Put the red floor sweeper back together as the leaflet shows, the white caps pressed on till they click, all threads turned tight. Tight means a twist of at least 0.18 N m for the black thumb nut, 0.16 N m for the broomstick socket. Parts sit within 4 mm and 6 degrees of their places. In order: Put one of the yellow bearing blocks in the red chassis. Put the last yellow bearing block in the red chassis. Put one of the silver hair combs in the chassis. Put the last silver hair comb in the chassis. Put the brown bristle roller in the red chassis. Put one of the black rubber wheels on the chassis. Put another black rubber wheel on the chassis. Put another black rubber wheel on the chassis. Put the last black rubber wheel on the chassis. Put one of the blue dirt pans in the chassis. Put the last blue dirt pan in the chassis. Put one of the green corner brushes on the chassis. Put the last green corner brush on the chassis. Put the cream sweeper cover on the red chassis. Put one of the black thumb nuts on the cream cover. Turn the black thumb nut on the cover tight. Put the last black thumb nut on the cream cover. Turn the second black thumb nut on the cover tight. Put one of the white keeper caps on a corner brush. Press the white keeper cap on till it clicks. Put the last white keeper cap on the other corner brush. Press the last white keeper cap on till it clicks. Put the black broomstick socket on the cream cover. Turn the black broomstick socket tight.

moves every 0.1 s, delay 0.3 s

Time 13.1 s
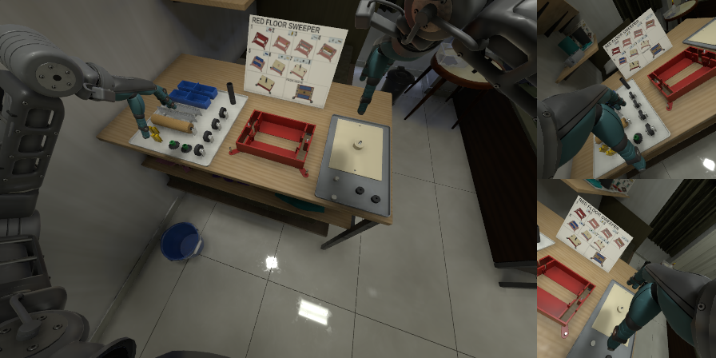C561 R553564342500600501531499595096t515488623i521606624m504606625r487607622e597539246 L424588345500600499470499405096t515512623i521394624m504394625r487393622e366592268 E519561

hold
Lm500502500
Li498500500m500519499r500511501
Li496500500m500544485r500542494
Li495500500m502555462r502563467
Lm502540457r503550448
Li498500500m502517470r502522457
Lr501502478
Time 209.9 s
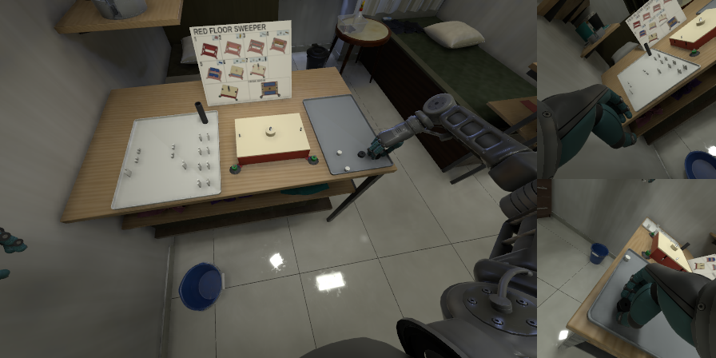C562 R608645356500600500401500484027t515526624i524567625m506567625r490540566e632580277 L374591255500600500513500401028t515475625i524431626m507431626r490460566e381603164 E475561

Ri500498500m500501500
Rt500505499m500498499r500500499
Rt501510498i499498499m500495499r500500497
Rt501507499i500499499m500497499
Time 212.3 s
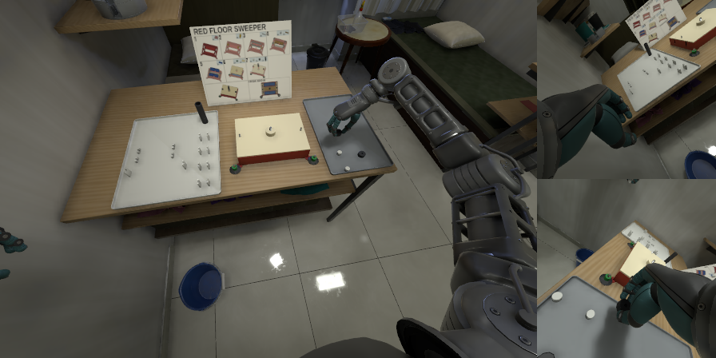C562 R559625371500600500401500484022t516528624i524563625m506564626r490542557e609587297 L374591255499600500513500401028t515475625i524431626m507431626r490460566e381603164 E475561

R457501512
R472510508
R486513505
R496511502
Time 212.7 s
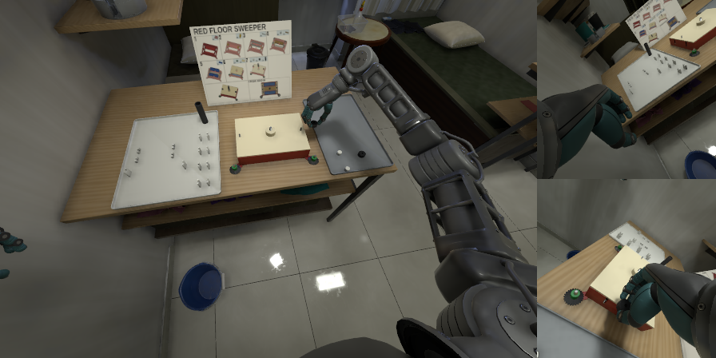C562 R537622378500600500401500484022t515528624i524563625m506564626r490543557e593588305 L374591255499600500513500401028t515475625i524431626m507431626r490460566e381603164 E475561

R499504500
hold
hold
hold
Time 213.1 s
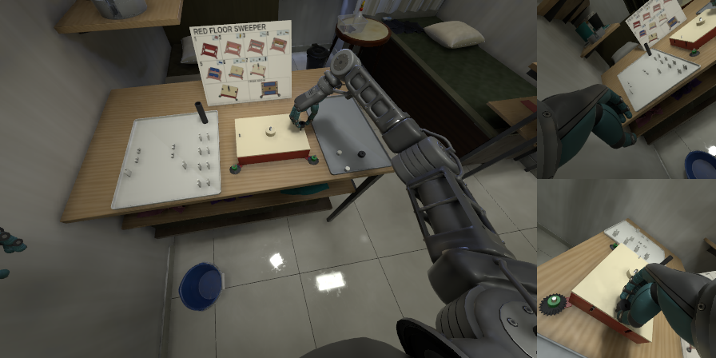C562 R531626379500600500401500484022t515528624i524563625m506564626r490543556e589589306 L374591255500600500513500401028t515475625i524431626m507431626r490460566e381603164 E475561

R500502500
R500503500
R500504500
R500503500
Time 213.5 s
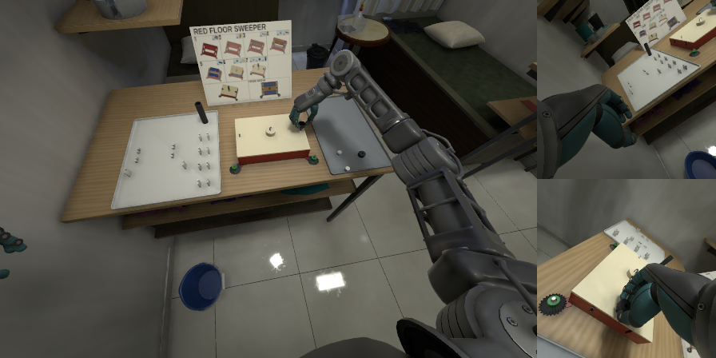C562 R531626379500600500401500484022t515528624i524563625m506564626r490543556e589589306 L374591255500600500513500401028t515475625i524431626m507431626r490460566e381603164 E475561

R500503500
R500502500
R500502500
R500503500
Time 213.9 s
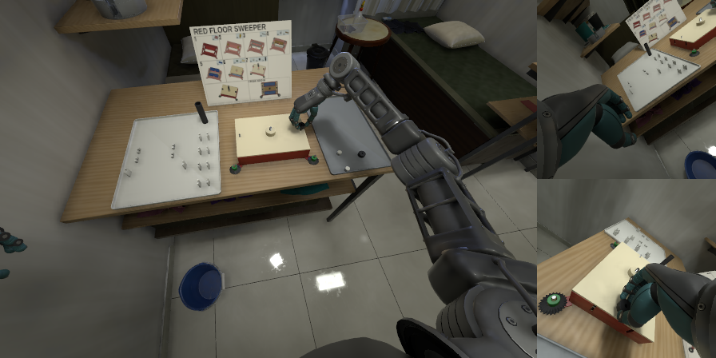C562 R531628379500600500401500484022t515528624i524563625m506564626r490543556e589589306 L374591255500600500513500401028t515475625i524431626m507431626r490460566e381603164 E475561

R500503500
R500503500
R500503500
R500504500
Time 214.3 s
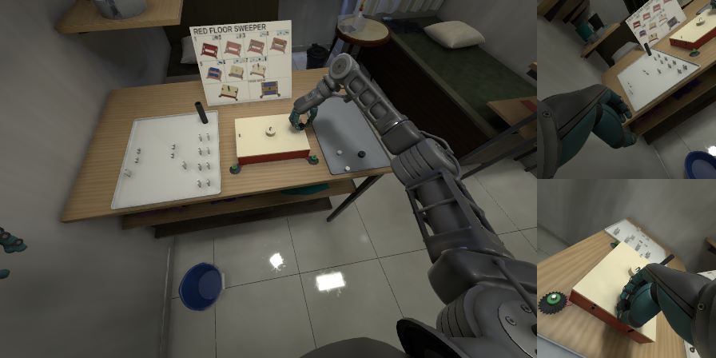C562 R531629379500600500401500484022t515528624i524563625m506564626r490543556e589590306 L374591255500600500513500401028t515475625i524431626m507431626r490460566e381603164 E475561

R500503500
R500503500
R500502500
R500502500
